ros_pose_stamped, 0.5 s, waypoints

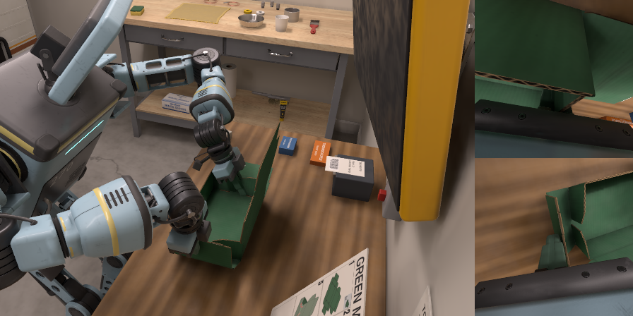R 552 -179 107, -2 26 -97, -2 97 26, 0. L 575 141 18, 49 1 -87, -1 100 0, 2. Base. Camera 802 -722 803, -22 77 -60, 95 30 3
right_pose: {position: {x: 0.5519, y: -0.1791, z: 0.1068}, orientation: {x: 0.009, y: -0.992, z: -0.129, w: 0.007}}
right_gripper: {position: 0.0000}
left_pose: {position: {x: 0.5751, y: 0.1406, z: 0.0183}, orientation: {x: -0.003, y: 0.968, z: 0.002, w: 0.253}}
left_gripper: {position: 0.0021}
base: {forward: 0.0000, left: 0.0000, turn_left: 0.000}

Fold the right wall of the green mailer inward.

right_pose: {position: {x: 0.5533, y: -0.1363, z: 0.1216}, orientation: {x: 0.007, y: -0.992, z: -0.128, w: 0.010}}
right_gripper: {position: 0.0003}
left_pose: {position: {x: 0.5749, y: 0.1413, z: 0.0083}, orientation: {x: -0.002, y: 0.967, z: 0.005, w: 0.253}}
left_gripper: {position: 0.0000}
base: {forward: 0.0000, left: -0.0001, turn_left: 0.000}
